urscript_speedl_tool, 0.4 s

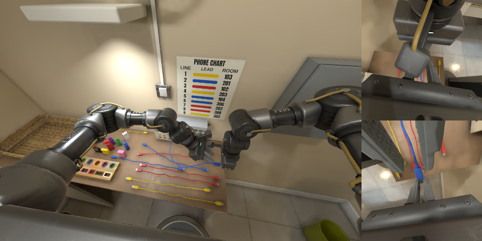R 208 583 263, 0 100 0, 17 0 99, 10. L 144 533 278, 70 69 -16, -27 6 -96, 25. Base. Camera 1572, 0 72 70, 100 0 0

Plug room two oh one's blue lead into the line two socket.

speedl(in_tool([0.000, 0.000, 0.000, 0.00, 0.00, 0.00]), a=5) # right
rq_move(254) # right
speedl(in_tool([-0.036, 0.003, 0.111, 0.06, 0.11, -0.20]), a=5) # left
rq_move(198) # left
set_base([0.000, 0.000, 0.000])
